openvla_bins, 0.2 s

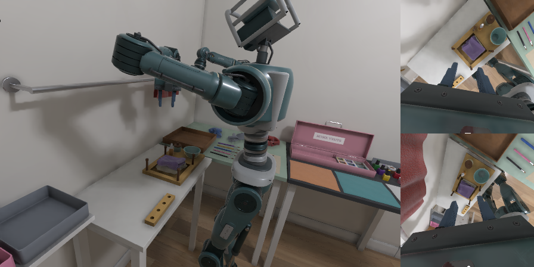R -40 -257 1140, -28 96 8, 89 23 39, 46. L -152 -134 886, -15 83 54, 96 0 26, 44. Base. Camera 586, 10 -93 -36

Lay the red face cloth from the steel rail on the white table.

129 116 129 119 148 132 107 134 109 137 133 148 139 103 128 128 128
